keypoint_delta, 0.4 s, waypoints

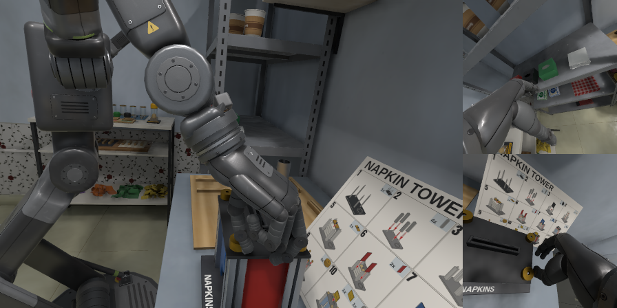R 55 207 271, 1 100 0, 97 -1 -23, 21, tips 13 33 123, 23 69 125, 6 70 126, -10 40 66, -21 39 59. L -325 -2 1277, 0 100 0, -89 0 -46, 96, tips 15 12 123, 21 -106 124, 4 -106 125, -13 -107 122, -28 -104 102. Base. Camera 399, 3 30 95, 100 -9 0

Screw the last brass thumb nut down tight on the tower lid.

R483501517486500503511501497t500487502i500500500m500500500r500500499l500500500 L500500500 B500500500
